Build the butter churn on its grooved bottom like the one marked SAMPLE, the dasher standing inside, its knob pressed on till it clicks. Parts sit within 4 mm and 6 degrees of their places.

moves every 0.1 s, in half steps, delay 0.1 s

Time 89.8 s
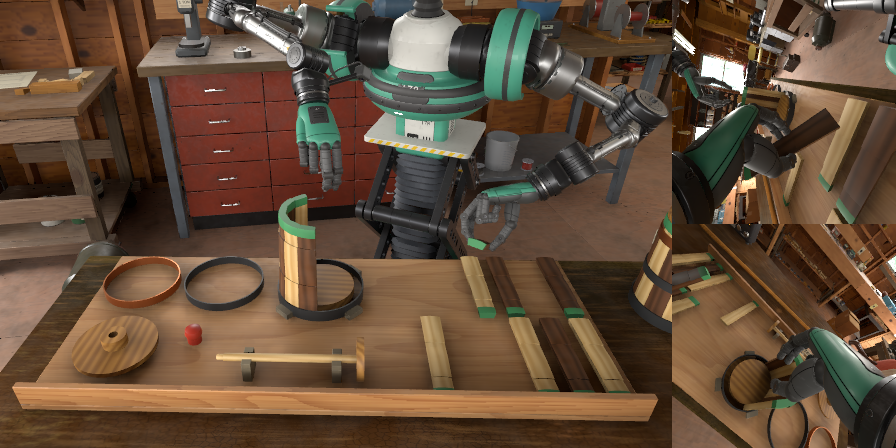C531 R500601463499600500507500400033t515523625i524570626m506571626r490540566l478539560e447535550 L567635459457578454583514446029t515475624i524431625m506431625r490457556l478458551e666598522

R570480458522578487500e593470411 L407484491451540531500
R566486456529574482500e594492414 L410484490452540530500
R564492459533572480500e595506419 L424488491460532525500
R563494461534572478500e595518427 L445492495471524518500
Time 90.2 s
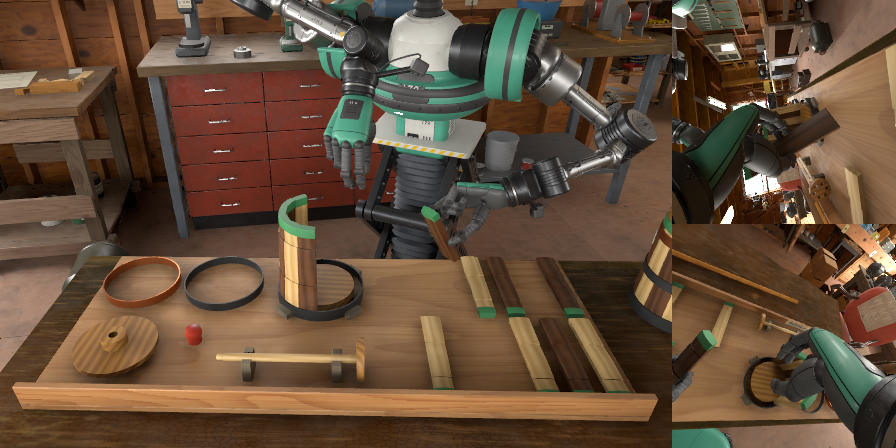C531 R513598456510599512461515409033t515523625i524570626m506571626r490540566l478539560e462531536 L550631458433553448565507424029t515475624i524431625m506431625r490457556l478458551e659606516

R560498466530564481500e588526439 L468494499482514510500
R554504472526554483500e574536451 L486498501
R536508482516538489500e547536465
R519508492509520493500e520526482
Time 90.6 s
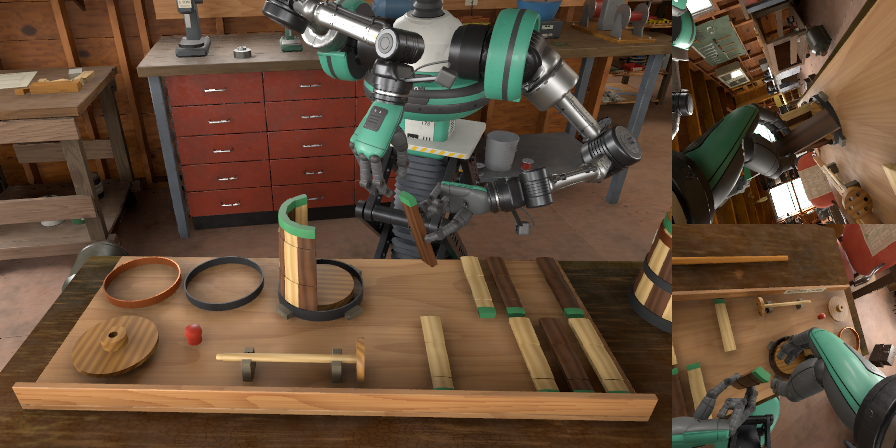C531 R528597449533591524427541445033t515523625i524570626m506571626r490540566l478539560e482538522 L542630457423539449555500417029t515475624i524431625m506431625r490457556l478458551e653612513

R504508500e500520493
R502504501501502498500e495516497
R500502500 L500498500
hold
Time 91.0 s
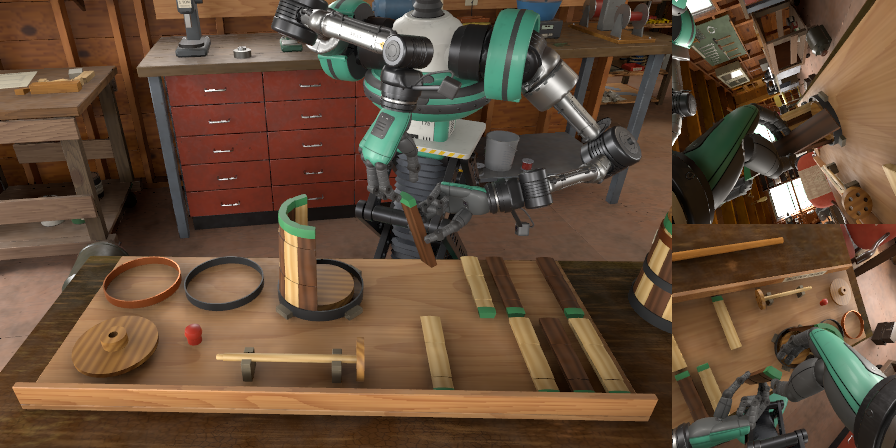C531 R529599448536590524425544450033t515523625i524570626m506571626r490540566l478539560e482541520 L541630457423539449555500417029t515475624i524431625m506431625r490457556l478458551e653613513

hold
hold
R502510504499498502500t500502500i500498500m501498500
R506520506t500504499m501498499e496514495
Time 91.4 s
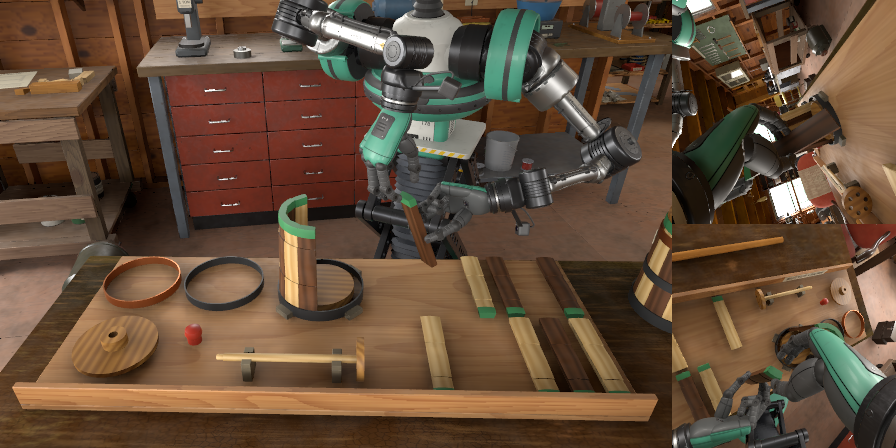C531 R529599448536590524425543450033t515523625i524570626m506571626r490540566l478539560e482541520 L542630457423539449555500417029t515475624i524431625m506431625r490457556l478458551e653613513

R511528509501498503500t500510498i499495499m500496499r500500498l501500498e495530490
R513530510t500501500i500499500m500499500r500501500l501500500e492534493
R511530509r500500501e495530492
R507520504r500500501l500500501e496522495
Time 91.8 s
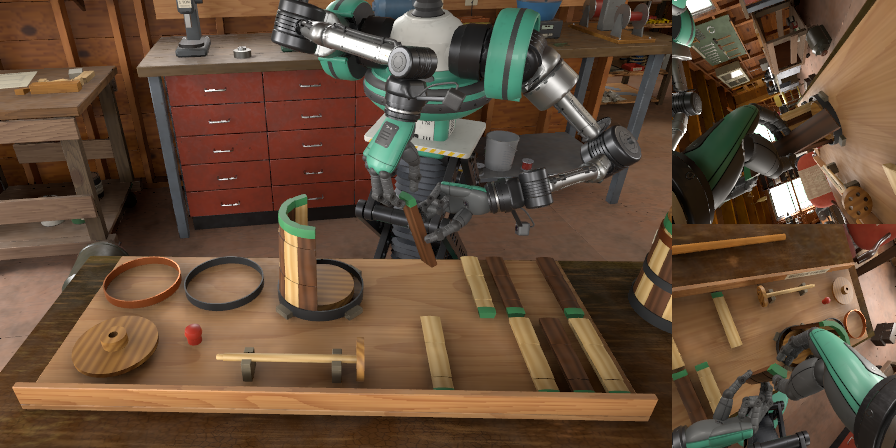C531 R531604450535591525425542449023t515529624i523566625m506567625r490540565l479539559e481546519 L542630457423539449555500417029t515475624i524431625m506431625r490457556l478458551e653612513

R504512505
hold
hold
hold
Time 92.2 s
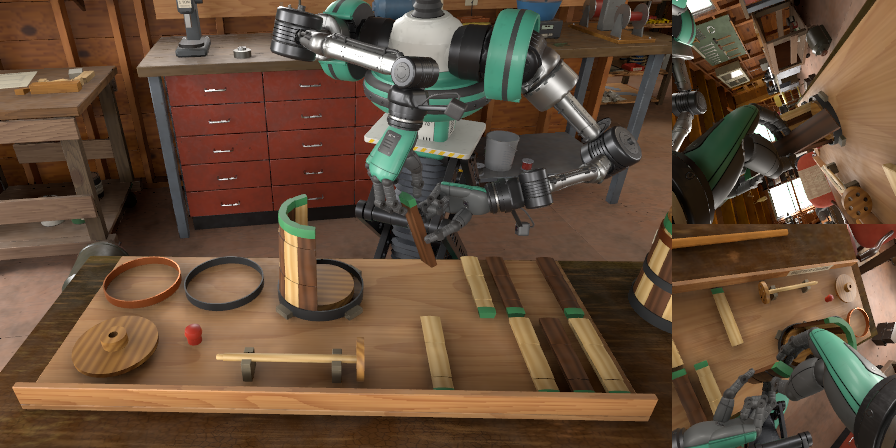C531 R532607450535591524425542449027t515526624i524568626m506568625r490540566l479539560e480549519 L541630457423539449555500417029t515475624i524431625m506431625r490457556l478458551e653613513

Rt501508500i497496500m498495500
Rt500509500i498496500m498495501
Rt500509500i499496500m498495501
Rt500506500i500496500m499495501
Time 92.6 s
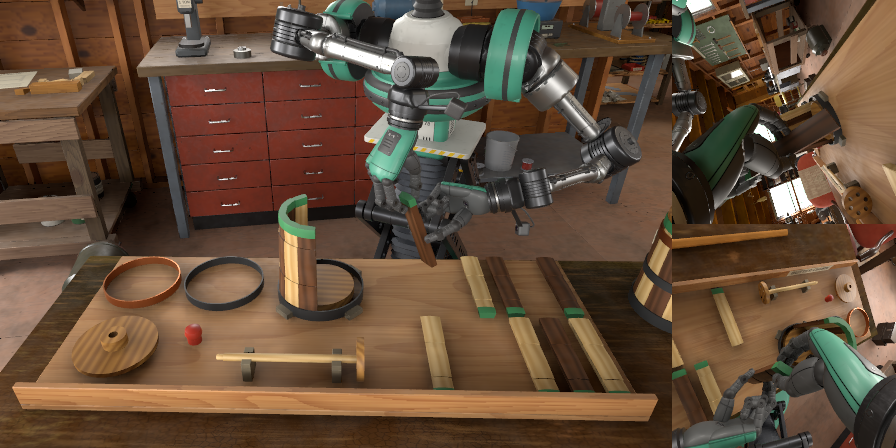C531 R532607450535591524425542449015t515534625i522564626m504563626r490540566l479539560e480549519 L542630457423539449555500417029t515475624i524431625m506431625r490457556l478458551e653613513

Ri500496500m499494500
Rt501506499i500496500m500494499
R500500500t501510498i499496500m500493498
Rt501514496i499496500m500492497
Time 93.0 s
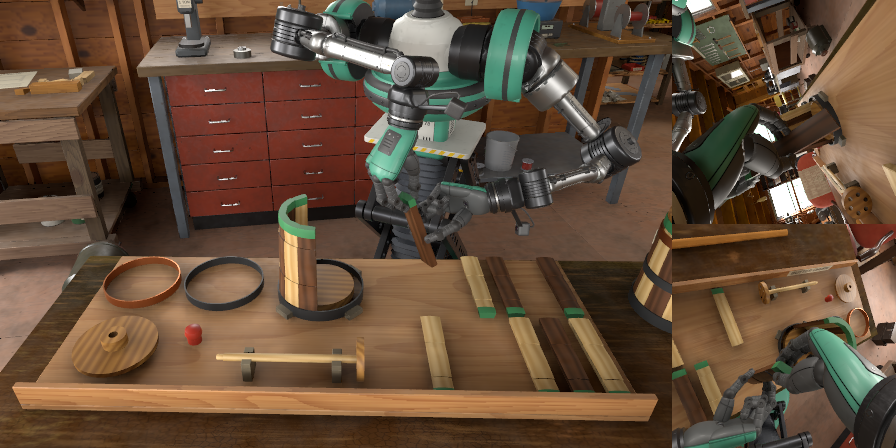C531 R532607450535591524425542449011t516535625i522561626m504560627r490540566l479539560e480549519 L542630457423539449555500417029t515475624i524431625m506431625r490457556l478458551e653613513

Rt500515496
Ri500495499m501492497
Rt500514496i500494499
hold
Lt502484496i498509498m500508497
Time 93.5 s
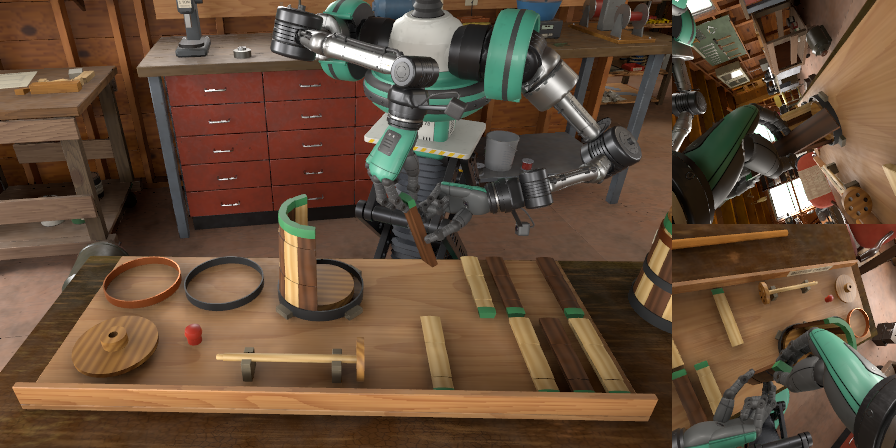C531 R532607450535591524425542449010t515536625i521561627m504561627r490540566l479539560e480549519 L542630457423539449555501417029t515475624i524431625m506431625r490457556l478458551e653613513

Lt501494499i499503499m500503499
Lt500501500i500499500m500499500
Lt500501500m500499500
Lt500502500i500498500m500498500
Lt500502500i500498500m500498500
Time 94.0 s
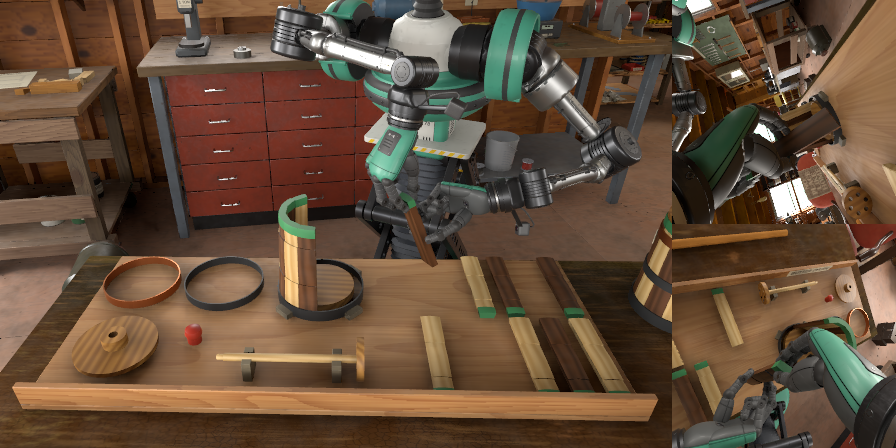C531 R532607450535591524425542449010t515536625i521561627m504561627r490540566l479539560e480549519 L542630457423539449555500417033t516477624i524430625m507430625r490457556l478458551e653613513

Lt500503500i500497500m500497500
hold
hold
Li500499500r500501502l500500503
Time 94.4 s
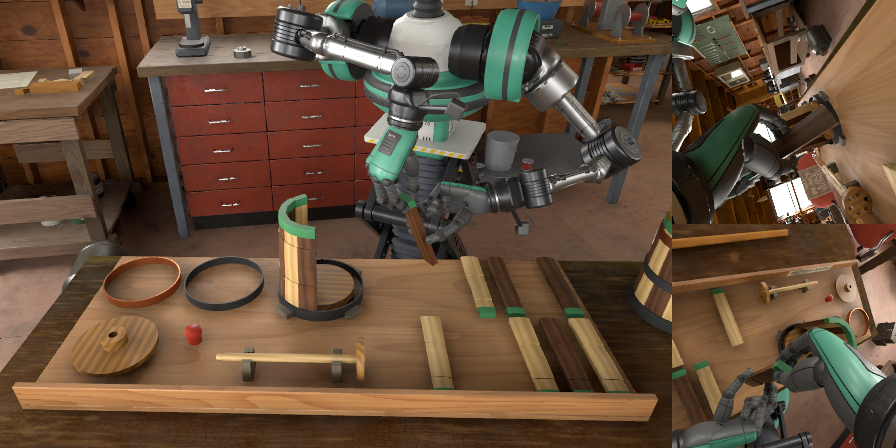C531 R532607450535591524425542449010t515536625i521561627m504561627r490540566l479539560e480549519 L542630457423539449555500417038t515480624i524427625m507426625r490457556l478458551e653613513

R497498501499500502500 L502498501r500502506l501502505
R484498507496496507500 L513494498508494495500m500499500r500501504l501502506
R470500515489488514500 L526488492518486490500r500502506
R453500528478474524500 L529492478532476482500l500500502
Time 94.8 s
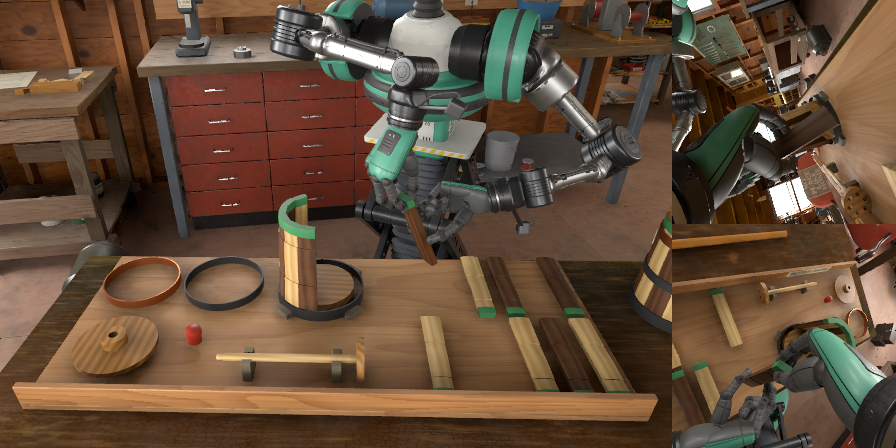C531 R530607451531592523425539447010t515536625i521561627m504561627r490540566l479539560e477548520 L543629456426543449558502418040t515480624i524426625m507425625r490458561l479460557e655610513

R443502541471458529500 L522502460542468476500l500500501
R439502547469444528500 L506518439547462472500r500500502l500501501
R438506554471438525500e412474569 L493530426548460470500
R431508564475436522500e407478584 L487536420550458471500l500500501
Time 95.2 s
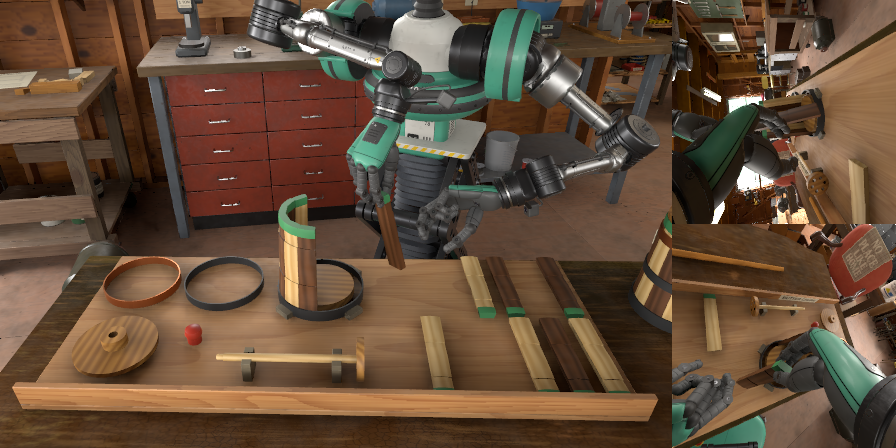C531 R518608459508599510442512420010t515536625i521561628m504560627r490540566l479539560e461542531 L547632447447568450576513436040t516480624i524426625m507425625r490460565l478461558e654603501

R426508572481436519500e403490600 L486538419550458471500r500500501l501500501
R427508575487442518500e407504608 L486540419550460471500
R434510572489450514500e421512609 L486540419550460471500
R455510564493462512500 L487542417550460471500
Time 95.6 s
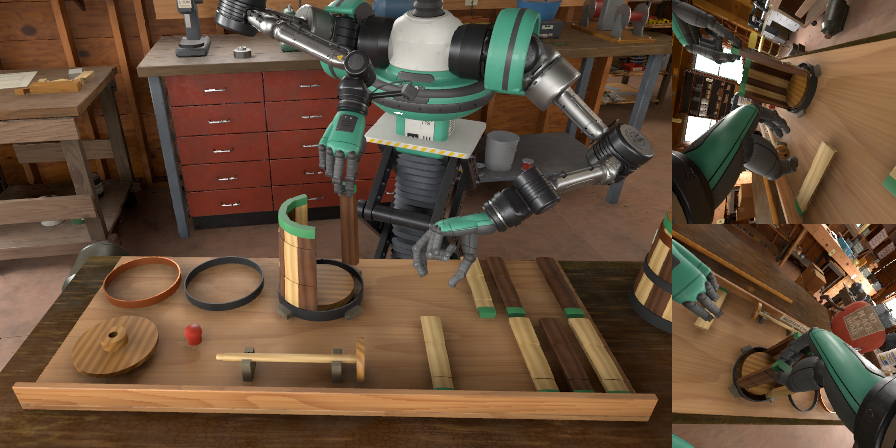C531 R504609470494600498476496403010t515536625i521561627m504560627r490540566l479539560e447541547 L546640433471589465591514462040t516480624i524426625m507425625r490460566l479461559e643605491

R476508556494470510500 L486540419547460472500t499501500
R492510549497476510500 L487546432539466477500
R498510543498482508500 L489548449529476482500
R501506533499486506500 L493542473518486490500
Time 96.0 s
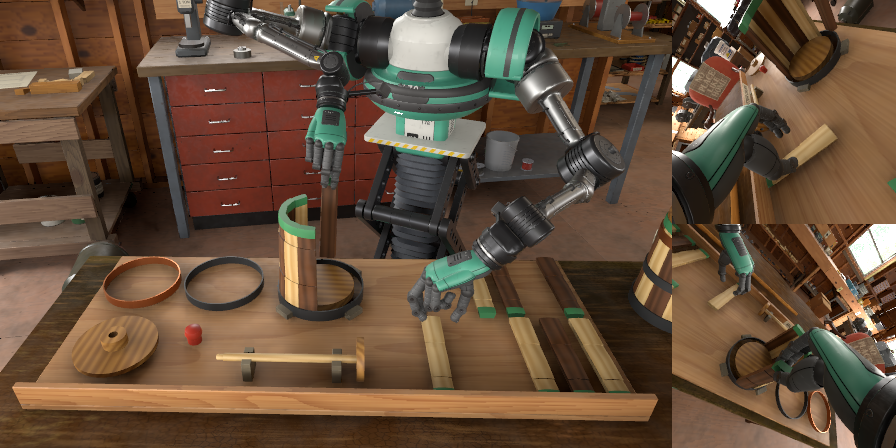C531 R498612483487599490502490401010t515536625i521561627m504560627r490540566l479539560e437544564 L544651417497600495600503493040t515481624i524426625m507425625r490460566l479461560e620604478

R500504523500492504500 L496532491
R499500513501496503500 L500520500
hold
R501500503500498500500 L500504500
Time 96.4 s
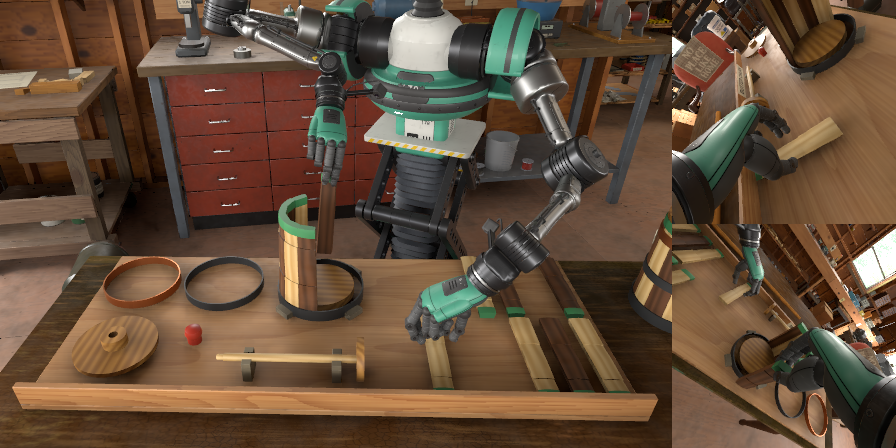C531 R497612487485598488508489401010t515536625i521561627m504560627r490540566l479539560e435545567 L544657414500600500600500497041t515481624i524426625m507425625r490460566l479461560e616605477

R500500500
R500500500
hold
hold
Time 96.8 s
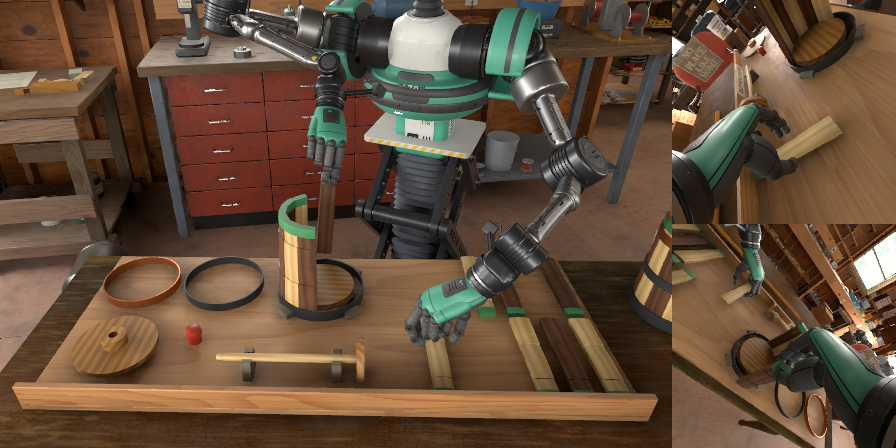C531 R497613487485598488508489401010t515536625i521561627m504560627r490540566l479539560e435545567 L544657414500600500600500497041t515481624i524426625m507425625r490460566l479461560e616605477

Le512484491
Le519468484
Le521460480
Le517458482
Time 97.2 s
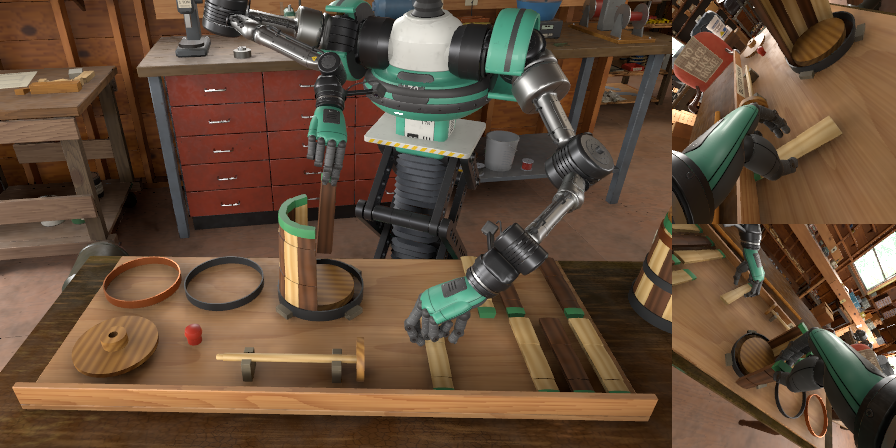C531 R497613487485598488508490401010t515536625i521561627m504560627r490540566l479539560e435545567 L544657414500600500600500497041t515481624i524426625m507425625r490460566l479461560e618602476

Le515458483
Le512458484
Le509460485
Re503494499 Le507460485
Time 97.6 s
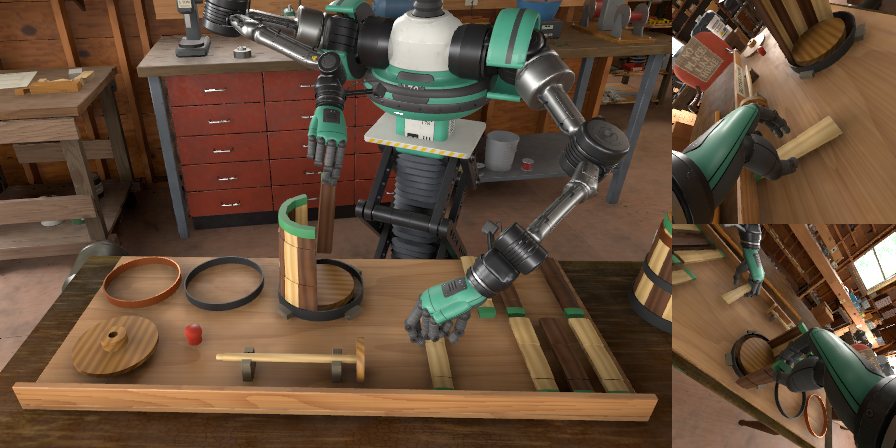C531 R497613487485598488508490401010t515536625i521561627m504560627r490540566l479539560e435545567 L544657414500600500600500497041t515481624i524426625m507425625r490460566l479461560e622591471

Le503460488
Le500460488
L502498501e497462489
Le496462488
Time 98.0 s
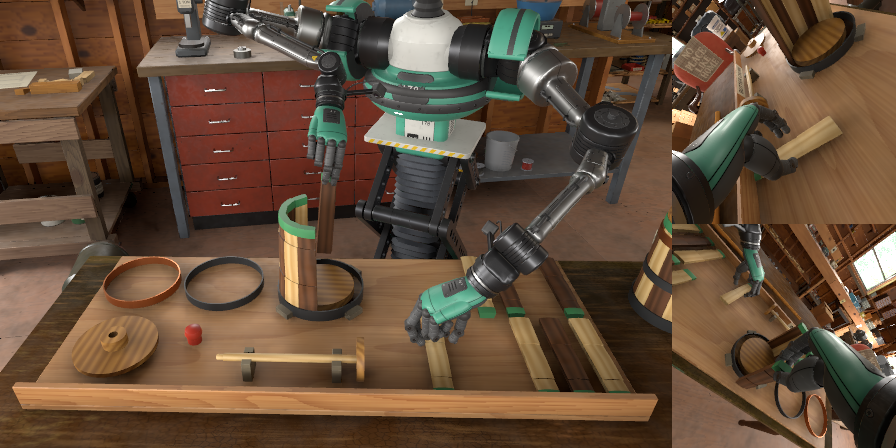C531 R497613487485598488508489401010t515536625i521561627m504560627r490540566l479539560e436544567 L544657414500600500600500497041t515481624i524426625m507425625r490460566l479461560e622583469

Le493462489
Le490464489
Le491470492
hold
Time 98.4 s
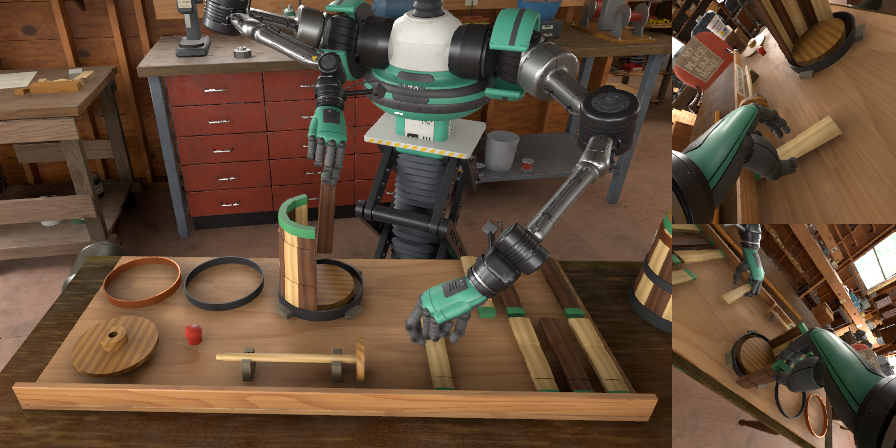C531 R497613487485598488508489401010t515536625i521561627m504560627r490540566l479539560e436544567 L544657414500600500600500497041t515481624i524426625m507425625r490460566l479461560e620576467

hold
hold
R501496482497496505500 L501508498
R501496468494492510500 L501518498501498498500
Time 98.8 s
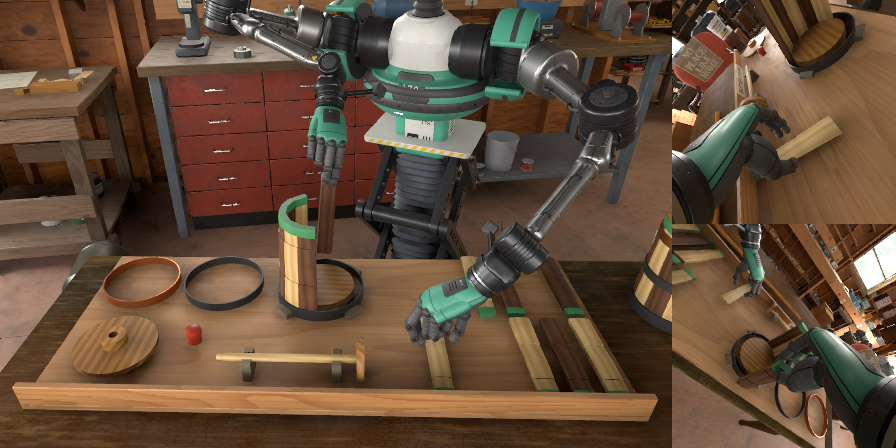C531 R497613487485598488508489401010t515536625i521561627m504560627r490540566l479539560e436544566 L544657414500600500600500497041t515481624i524426625m507425625r490460566l479461560e620576467

R501498468494492510500 L500524500
R501502479496494507500 L499526502
R498504492496494502500 L499520502
R496506500497494501500 L499514502
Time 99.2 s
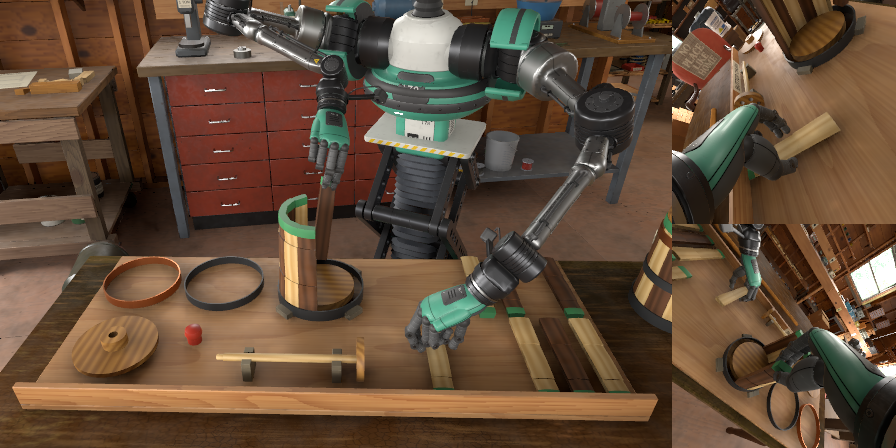C531 R497613481480597484514487402010t515536625i521561628m504560627r490540566l479539560e437544563 L544662414501600500600499498041t515481624i524426625m507425625r490460566l479461560e618579467

R495506504499494502500 L502508501
R495506504
R495508504500496500500
R492508505501494498500
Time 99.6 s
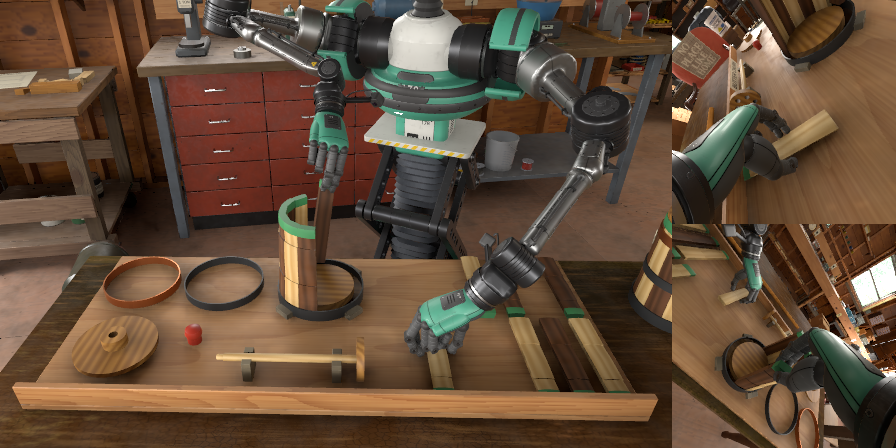C531 R496614482480596482518486403010t515536625i521561628m504560627r490540566l479539560e436545564 L544663414501600500600499498041t515481624i524426625m507425625r490460566l479461560e618579467

R484508492509492493500
R470506475517492487500
R466506463519492484500e501492503
R467506462519492484500e503492495
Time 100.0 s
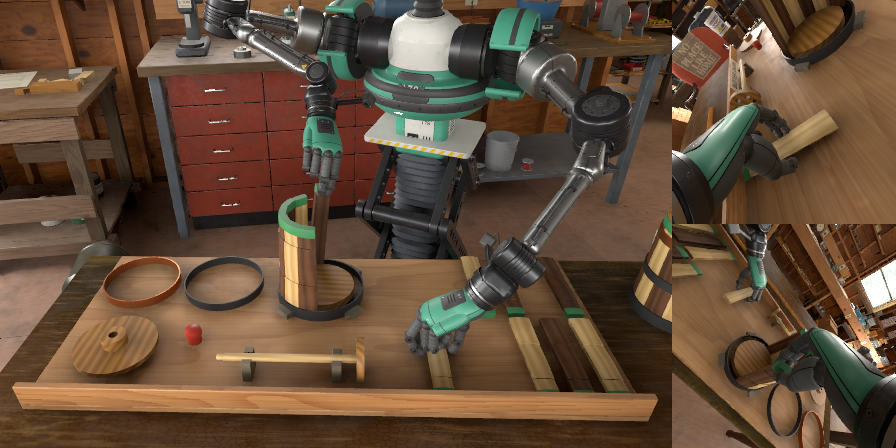C531 R493616480485598488522491403010t515536625i521561627m504560627r490540566l479539560e435546566 L544663415501600500600499498041t515481624i524426625m507425625r490460566l479461560e618579467

R479510473512496488500e502498492
R489512487506498494500e502500492
R497508498502500497500
hold
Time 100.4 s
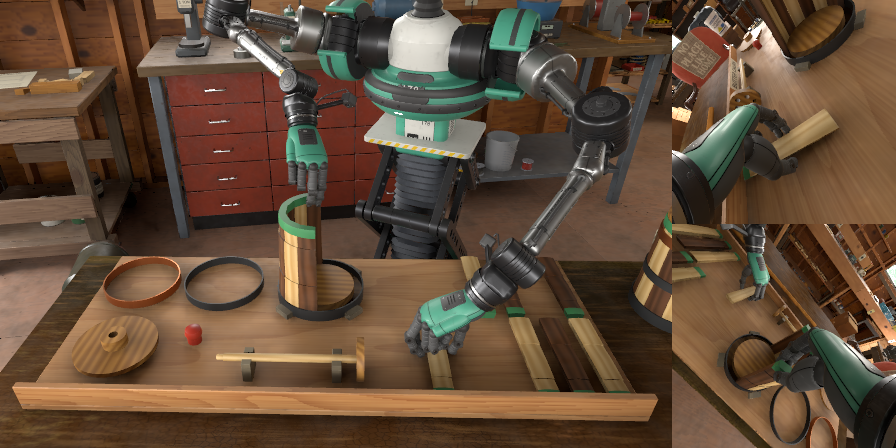C531 R489618474493600497525498403010t515536625i521561627m504560627r490540566l479539560e436545565 L544664414501600500600499498041t515481624i524426625m507425625r490460566l479461560e618579467

hold
L498500499
Rt498502499i500495499m500494498 Lt500497500i500503500m500503500
Rt499501500i500498500m500498500 Lt500495500i500505500m500505500
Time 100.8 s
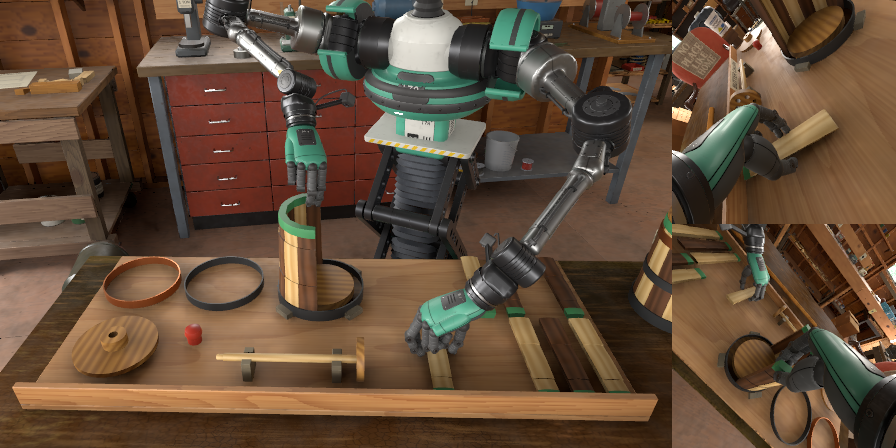C531 R489618474494600497525498403010t515536625i521561627m504560627r490540566l479539560e436545565 L544663414501600500600499498041t515481624i524426625m507425625r490460566l479461560e618579467

Rt501500500i500501500m500501500 Li500505500m500505500
Rt501501500i500503500m500502500 Lt500496500i500505500m500505500
Rt500500499i499503500m500503500 Lt500501500i500501500m500505500
Rt500498500i499503500m500503500 Lt501496499i500502499m499502499
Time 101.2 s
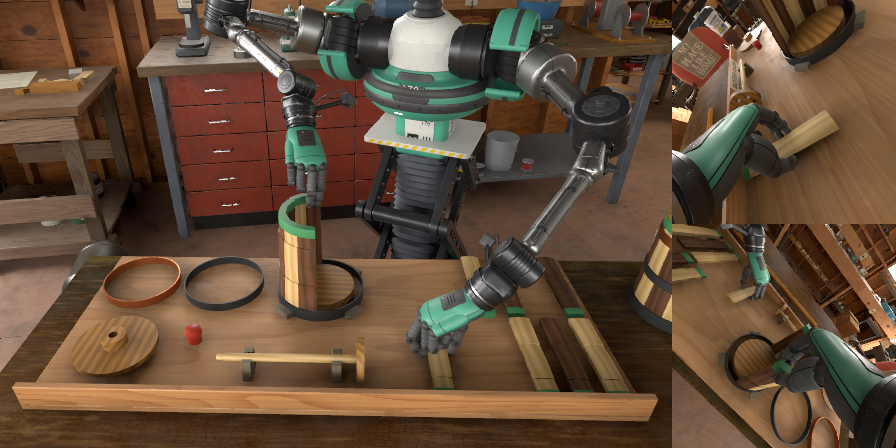C531 R489618475494600497525499403013t516534626i522562628m503561627r490540566l479539560e436545565 L544663414501600500600499498032t515477624i524431626m507430625r490460566l479461560e618579467

Rt500494499i499504499m500505499 Lt501486497i499506499m499504498r500500498l500500498
Rt500491499i501506498m501508498 Lt502477494i499510498m499508497r500500497
Rt500490499i502507498m502508498 Lt502477493i499511497m500510496r500500497l501500497
Rt500494499i502504499m502504499 Lt502478494i498513497m500511496r500500497
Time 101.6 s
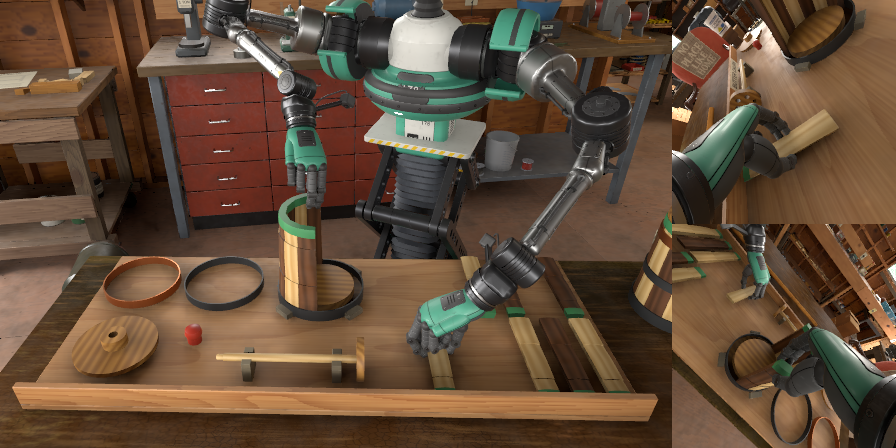C531 R489618475494600497525499403026t515527625i521568626m504569626r490540566l479539560e436545565 L544664414501600500600499498029t515475624i524431626m506431625r490460564l479461558e618579467

Ri502501500 Lr500500497l501500498
Rm501499500 Lr500500497l500500498
Lr500500497l500500498
hold
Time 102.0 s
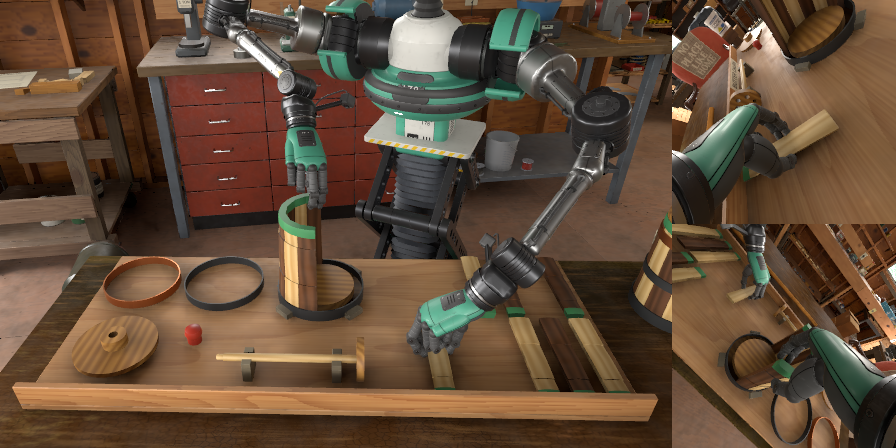C531 R489618475494600497525499403032t515523624i524571626m506571625r490540566l479539560e436545565 L544664414501600500600499498029t515475624i523432626m506432625r490460560l479461555e618579467

Lr500499497l500499498
hold
R500498500 L500496500
R500486500 L501482503t501478494r499499499l500499498
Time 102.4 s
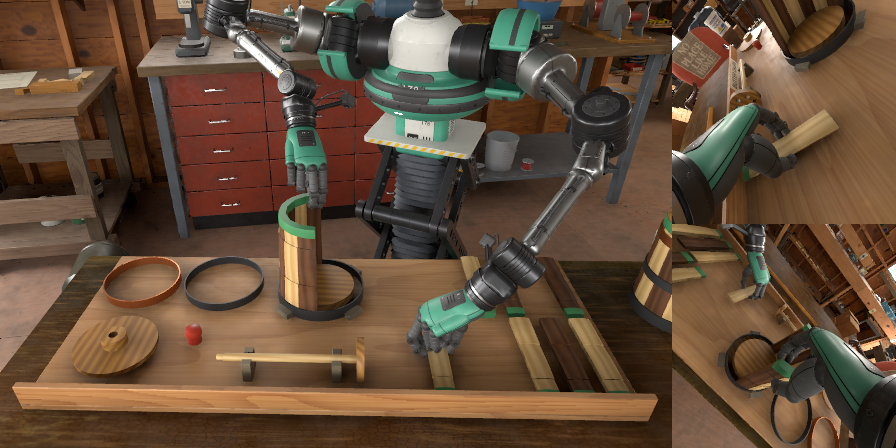C531 R489618475494600497525499403032t515523624i524570626m506570625r490540566l479539560e436545565 L544663414501600500600499498029t515475624i523432626m506432625r490459557l479460553e618579467

R500470500 L501464505497502501500
R502462501 L500440519489510507500e543462507
R504462500500502500500 L500426535478518513500r500499499l500499500
R514468492500512500500 L502420555465528519500
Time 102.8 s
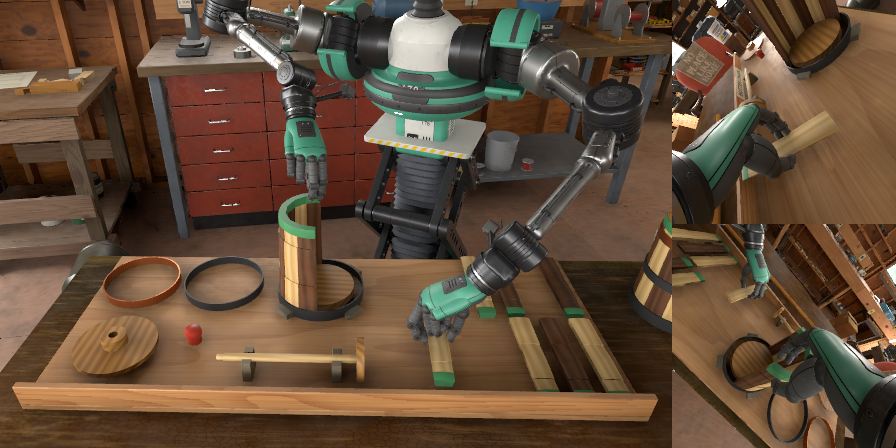C531 R489612474494600497524499403032t515523624i524570626m506570625r490540566l479539560e436543566 L544653417496600492600503491029t514475624i523432626m506432625r490458557l478459551e626573468

R530472481499526497500 L503426569457534525500
R554466465501544494500 L503436576453540528500
R573458453502560492500e562454411 L503448576450542529500
R582454444505570491500e585450397 L501464575450542529500
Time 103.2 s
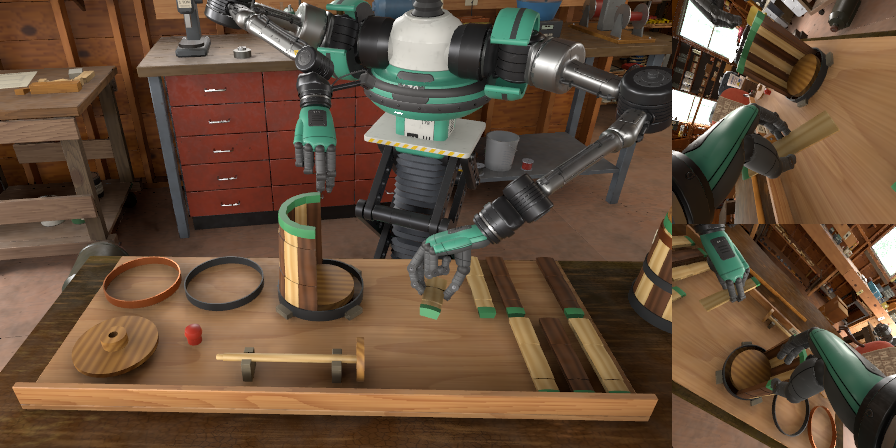C531 R498605468497600499496499400032t515523624i524570626m506570625r490540566l479539560e444537554 L543638431473589464592513463029t514475624i523432626m506432625r490458556l478458551e645571478

R582458444511574490500e597460397 L502476574452540530500
R576466443519570484500e597480404 L501482573452540530500
R570480446527566479500e594500414 L501484573450542529500
R564488447532564475500e592518420 L499486572450542529500
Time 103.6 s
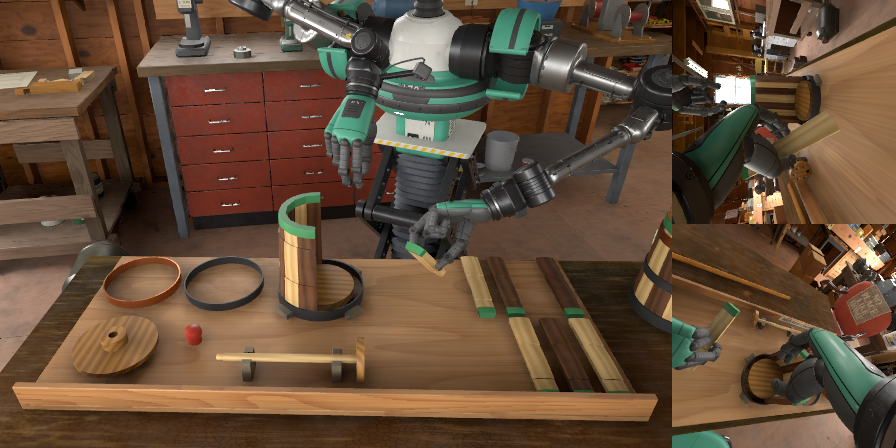C531 R514598457509599510449514415032t515523624i524570626m506570625r490540566l479539560e463532535 L542633445444566449574512434029t514475624i523432626m506432625r490458556l478458551e656573488

R560494450534560471500e591530426 L499486564453538528500
R552498459529550475500 L497488547463530522500e518516525
R542504469523538481500 L498492531475522515500e510520518
R527506481514526488500e535536472 L500496519486512508500e506518513
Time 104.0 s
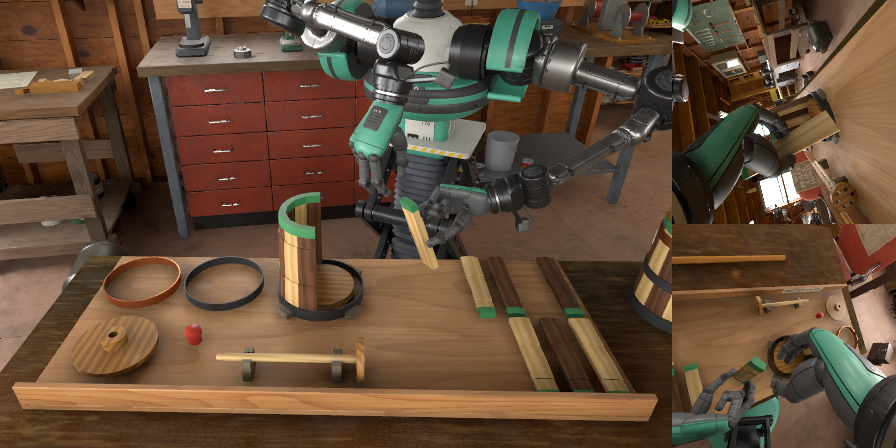C531 R527598449532592523427539444032t515523624i524570626m506570625r490540566l479539560e479538523 L542630456425542449557502418029t514475624i523432626m506432625r490458556l478458551e660576493

R514510492e512532484 L499498509492506505500e505510508
R504510500501504498500e498524492 L500500504e502506504
R502504501500502500500e499514495
Re498512496
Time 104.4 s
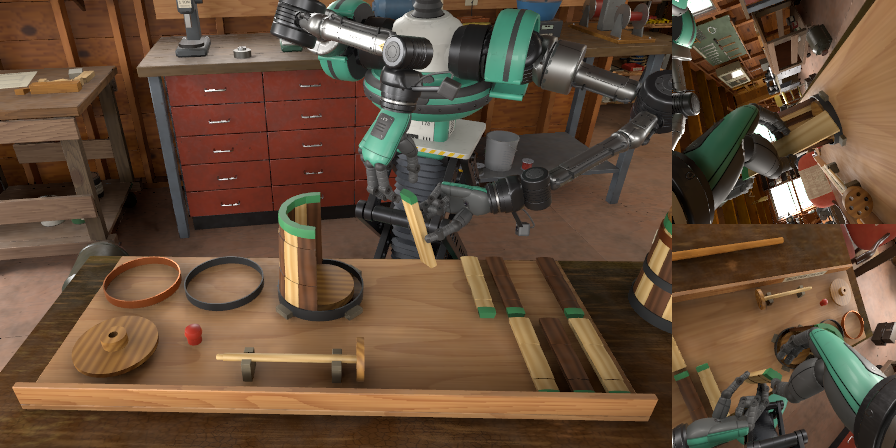C531 R529599448536590524425543450032t515523624i524570626m506570625r490540566l479539560e481543520 L541630457423539450555500416029t514475624i523432626m506432625r490458556l478458551e660578494

hold
hold
hold
R504506505497500501500t500502501i500497500m500498500
R511514509495502504500t500504499i500496499m500498499r500500499l500500499
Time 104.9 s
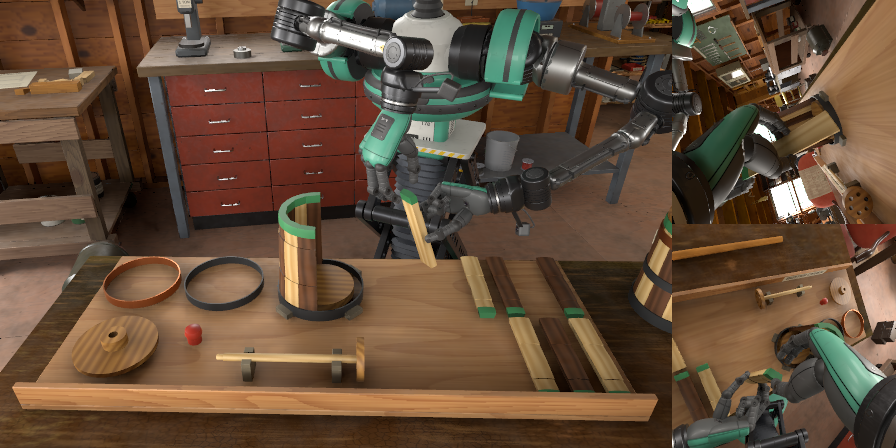C531 R529599448536590524425543450032t515523624i524570626m506570625r490540566l479539560e480544520 L542630457423539450555500416029t514475624i523432626m506432625r490458556l478458551e660578494

R516524512497502505500t500501500i500498500m500498500r500500499l500500499
R516528512498502503500t500504500i500498500m500498500
R513528510t500510498i499495499m500495499r500500498l500500498e496518495 Le500498500
R508520507499500502500t499500500i500499500m500499500r500500501l500500501e496522495
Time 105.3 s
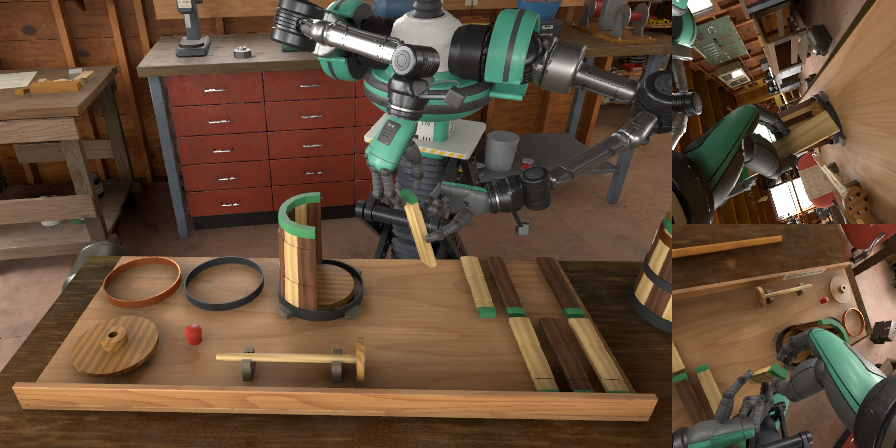C531 R532604451534592521423540450025t516527624i524567625m506567625r490540565l478539559e480546519 L542630457423539450555500416029t514475624i523432626m506432625r490458556l478458551e660578494

R502510504i500502500m500501500
R501504503m500503501
hold
hold
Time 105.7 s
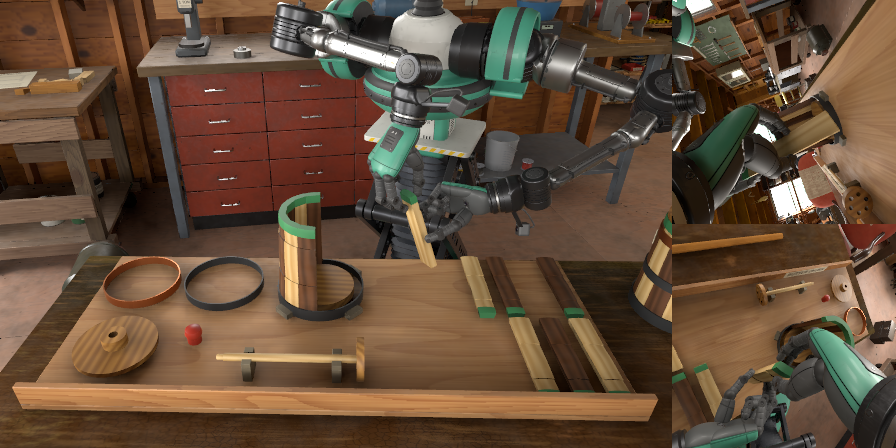C531 R533607451533592521423539450025t515527624i523567625m506567625r490540566l478539560e480547519 L542630457423539450555500416029t514475624i523432626m506432625r490458556l478458551e660577494

Rt501506500i498496500m498495500
Rt501507501m498495501 Lt503478494i499512496m499510497r500499499
Rt501508501i499496500m498495501
Rt501507500i500496500m499495500
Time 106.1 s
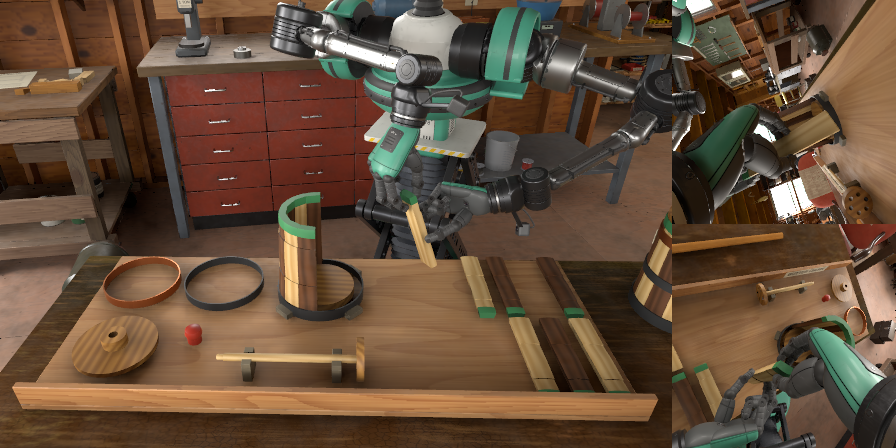C531 R533607451533592521423539450016t515533625i522563625m504563626r490540566l478539560e480547519 L542630457423539450555500416029t514476624i524432625m506432625r490457556l478458551e660577494

Ri500496500m500494500
Rt500505499i499496500m500494499
Rt500508498i499496500m500494499
Rt500513497i499496500m500493498
Rt501516495
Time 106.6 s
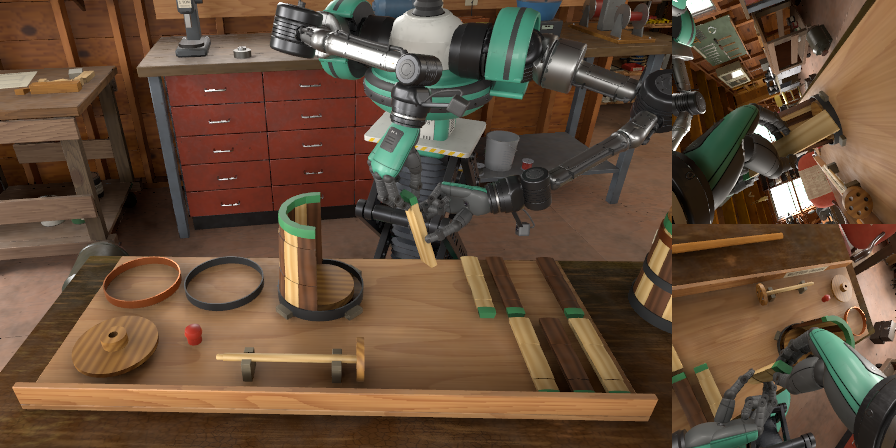C531 R533607451533592521423539450011t515534625i521560626m503560627r490540566l478539560e480547519 L542630457423539450555500416029t515476624i524432625m506432625r490457556l478458551e660577494

Rt501518495i500496500
Rt500518495
hold
Lt502483496i499509498m500507498
